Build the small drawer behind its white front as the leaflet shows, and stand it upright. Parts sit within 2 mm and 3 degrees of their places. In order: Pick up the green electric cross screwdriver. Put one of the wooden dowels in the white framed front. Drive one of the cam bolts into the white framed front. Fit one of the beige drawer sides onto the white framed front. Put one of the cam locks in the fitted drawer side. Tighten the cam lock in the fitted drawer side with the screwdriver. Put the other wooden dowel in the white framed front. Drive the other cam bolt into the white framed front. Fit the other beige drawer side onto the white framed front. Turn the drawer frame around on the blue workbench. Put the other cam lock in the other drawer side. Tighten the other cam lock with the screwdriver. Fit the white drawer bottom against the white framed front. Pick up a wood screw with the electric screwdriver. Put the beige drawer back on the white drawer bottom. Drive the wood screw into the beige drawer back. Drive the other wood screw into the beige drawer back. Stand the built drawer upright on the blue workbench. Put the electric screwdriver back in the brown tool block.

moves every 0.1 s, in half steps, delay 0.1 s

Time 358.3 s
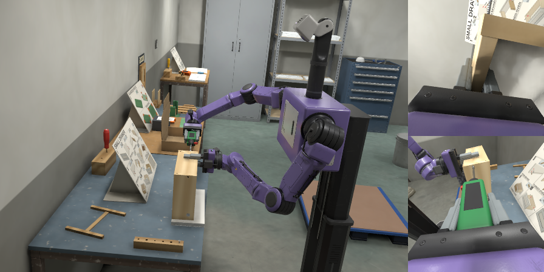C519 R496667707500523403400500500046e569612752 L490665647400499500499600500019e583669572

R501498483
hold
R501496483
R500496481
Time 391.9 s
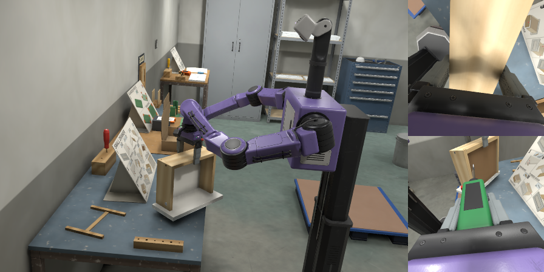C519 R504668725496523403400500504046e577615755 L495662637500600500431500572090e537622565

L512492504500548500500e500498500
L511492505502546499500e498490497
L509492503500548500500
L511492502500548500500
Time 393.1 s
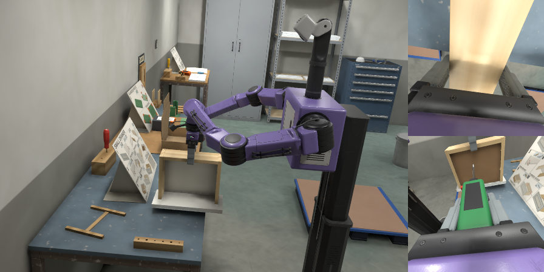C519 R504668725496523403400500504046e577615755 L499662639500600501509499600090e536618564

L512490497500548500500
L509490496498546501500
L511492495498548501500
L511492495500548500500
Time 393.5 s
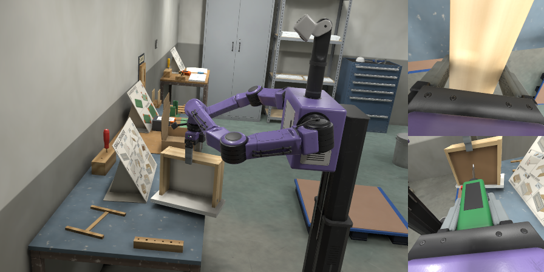C519 R505667725496523403400500504046e577615755 L500662639500600500536500593090e535616562

L510490493501548502500
L510492493500548500500
L509492492498546501500
L509494492498548501500
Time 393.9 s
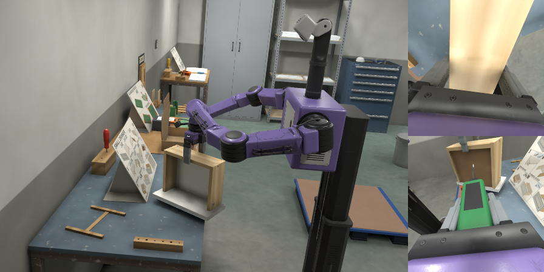C519 R505668725496523403400500504046e577615755 L502662638500600501561499579090e535614561

L507494493501548502500
L507496493501548502500e501496490
L506496491500548500500
L507498488498546501500
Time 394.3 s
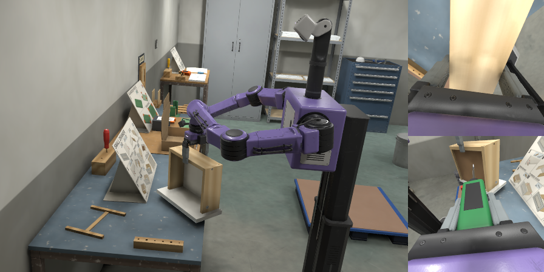C519 R504668725496523403400500504046e577615755 L503662637500600501581499559090e535613559

L505498489500548500500
L506500491500546500500
L505502489500548500500
L503502491498546501500
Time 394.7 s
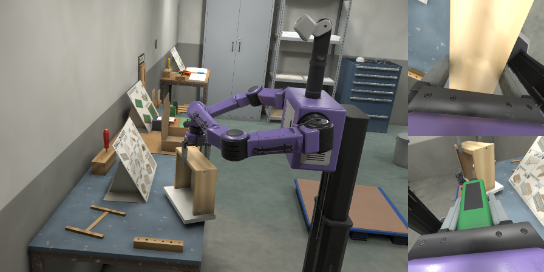C519 R504668725496523403400500504046e577615755 L503664635501600500594499534090e535612557

L502502489499548503500
L501502490499546503500
L503504491501536502500
L503506493500522500500
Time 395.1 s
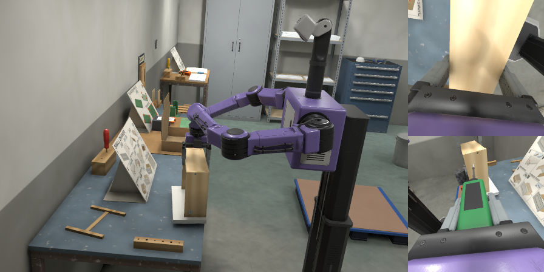C519 R504668725496523403400500504046e577615755 L503665634500600500600500507090e535611556

L503506498
L504506499
L504506499
L504506499500502500500
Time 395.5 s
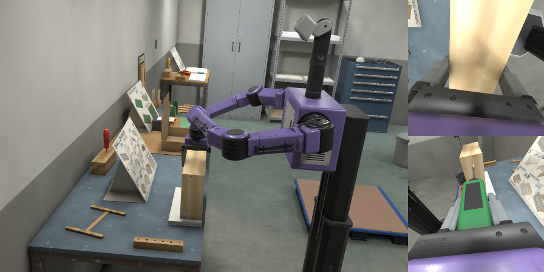C519 R504668725496523403400500504046e577615755 L503668633501600500600499497090e535611556

hold
hold
L502498499
hold
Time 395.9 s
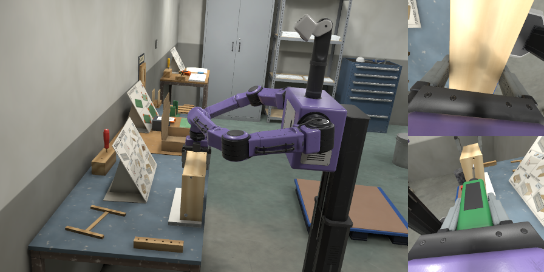C519 R505667725496523403400500504046e577615755 L504669633500600500600500496090e535612555

hold
R498496479
R497496459
R495496441498500501500
R497496440
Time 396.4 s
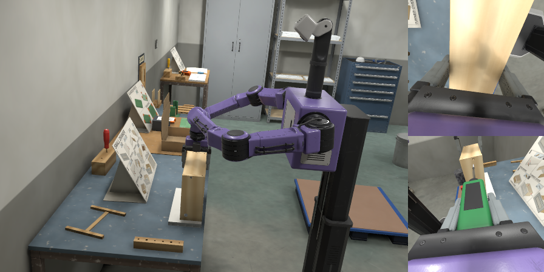C519 R504667723496523403400500504046e577615755 L504669633500600500600500496090e535612555

R498498456
hold
hold
hold
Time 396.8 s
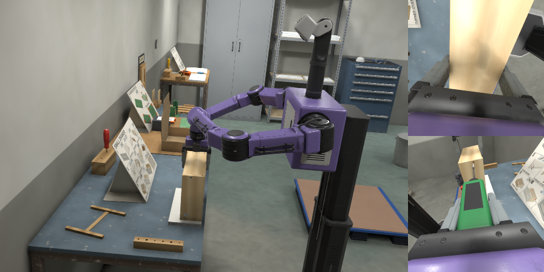C519 R504667715496523403400500504046e578614755 L504669633500600500600500496090e535612555

hold
hold
R500496493
R501496487
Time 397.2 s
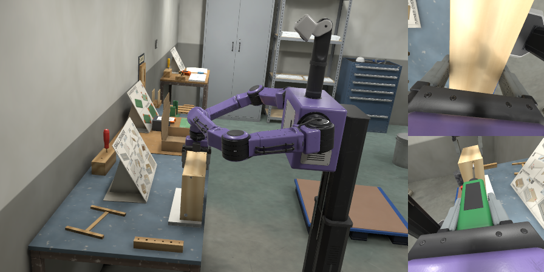C519 R504667715496523403400500504046e578614755 L504669633500600500600500496090e535612555

R500496481
R500496481
hold
hold
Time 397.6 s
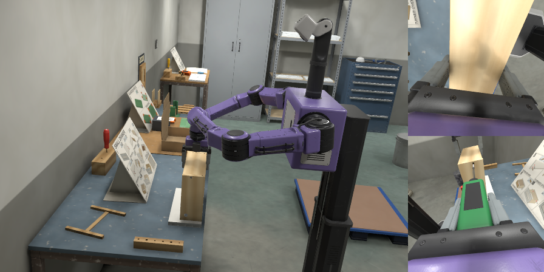C519 R504667712496523403400500504046e579614756 L504669633500600500600500496090e535612555

hold
hold
R502498496
R502498492
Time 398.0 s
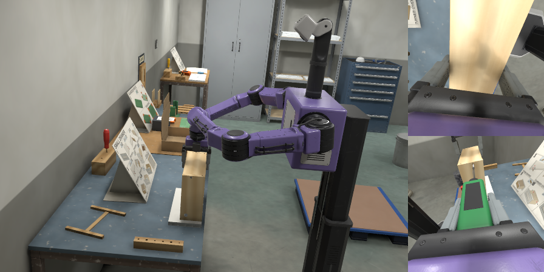C519 R503667712496523403400500504046e579614756 L504669633500600500600500496090e535612555

R502498489
R501498487
R501498487
R500498486
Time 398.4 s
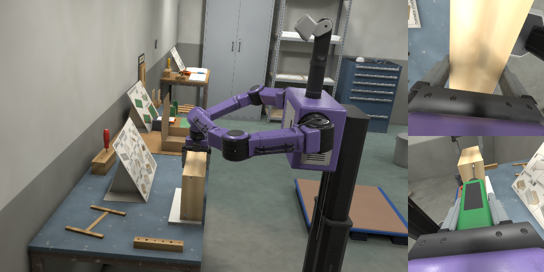C519 R504667710496523403400500504046e579614756 L504669633500600500600500496090e535612555

R500498486
R500496486
R501496487
R501496487
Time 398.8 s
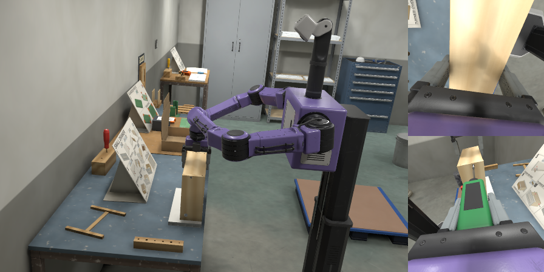C519 R503667708496523403400500504046e579614756 L504669633500600500600500496090e535612555

R502498489
R502498492
R502498499 L502492499500500500500
hold
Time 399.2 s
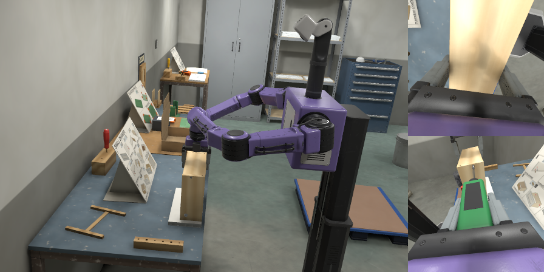C519 R504667707496523403400500504046e579614756 L504669633500600500600500496090e535612555

hold
hold
hold
hold
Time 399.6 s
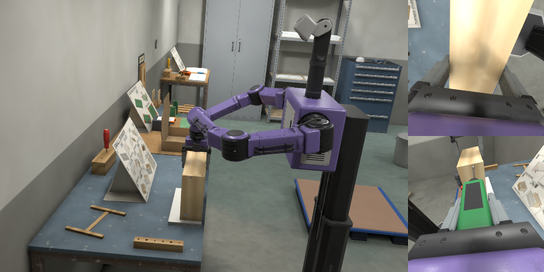C519 R503667707496523403400500504046e579614756 L503669633500600500600500496090e535612555

hold
R502496496
R502496489
R502496484
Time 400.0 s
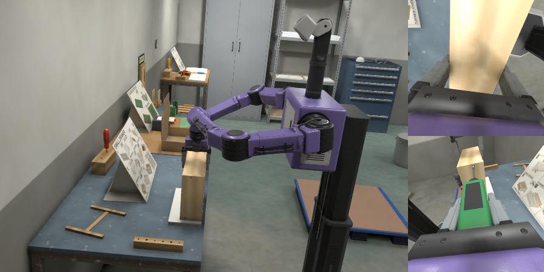C519 R503667707496523403400500504046e579614756 L503669633500600500600500496090e535612555

R503498479
hold
R502498482
hold
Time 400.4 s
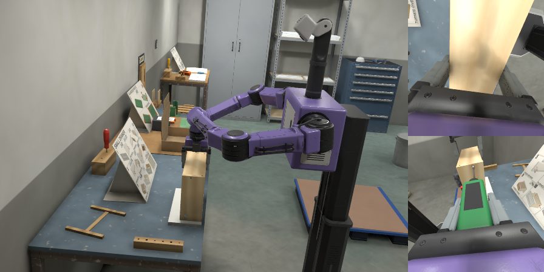C519 R503667706495523403400500505046e580614756 L503669632500600500600500496090e536612555

hold
R502496484
R503498483
R502498482
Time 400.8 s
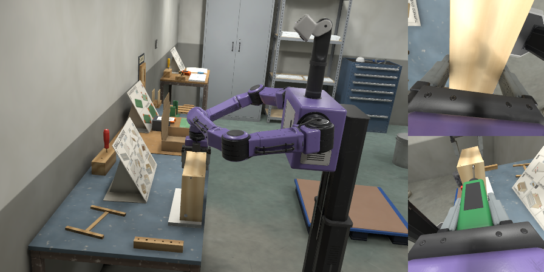C519 R503667705496523403400500505046e579614756 L503669632500600500600500497090e536612555

hold
hold
hold
R502496482
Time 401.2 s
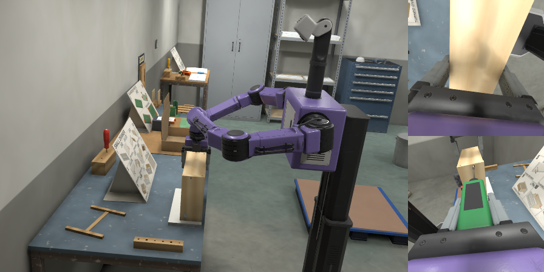C519 R503667705495523403400500505046e579614756 L503669632500600500600500497090e536611555

hold
hold
R502498484500498500500
R502498484
